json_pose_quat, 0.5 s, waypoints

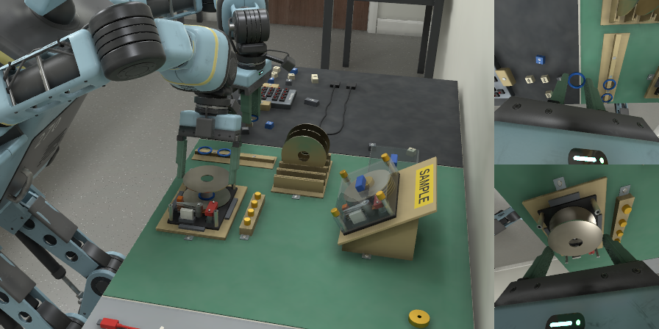R 431 -31 68, 1 -40 -92, 100 0 1, 93. L 457 236 73, 0 1 -100, -26 -97 -1, 31. Base. Camera 774 -1112 765, -20 83 -51, 97 23 0
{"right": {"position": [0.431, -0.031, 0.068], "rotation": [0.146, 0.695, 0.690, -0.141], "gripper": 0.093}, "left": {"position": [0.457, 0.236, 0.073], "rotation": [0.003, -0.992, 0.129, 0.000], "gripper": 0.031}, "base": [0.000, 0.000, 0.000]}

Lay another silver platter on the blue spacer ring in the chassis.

{"right": {"position": [0.429, -0.032, 0.057], "rotation": [0.152, 0.689, 0.692, -0.152], "gripper": 0.083}, "left": {"position": [0.457, 0.235, 0.073], "gripper": 0.022}}
